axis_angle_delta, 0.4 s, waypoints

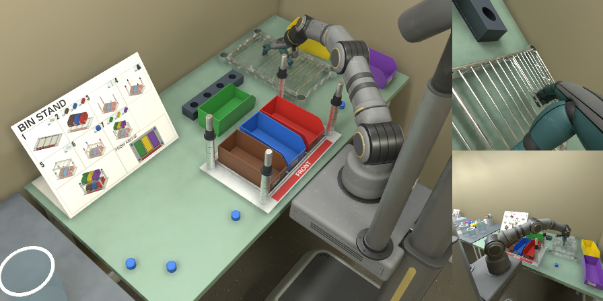R 605 -327 38, 0 -15 -99, 99 15 -2, 81, tips 24 -15 98, 11 97 98, -2 94 101. Base. Camera -201 884 1146, 44 -51 -74, -75 -66 1

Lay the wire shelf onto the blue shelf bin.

position: 0.1 -0.1 4.1; rotation: 0.97 -0.14 0.20 1.6; thumb: -1.1 2.0 0.1; index: 0.2 -1.8 0.6; middle: 0.7 -5.7 -3.9
base: 0.0 0.0 0.0
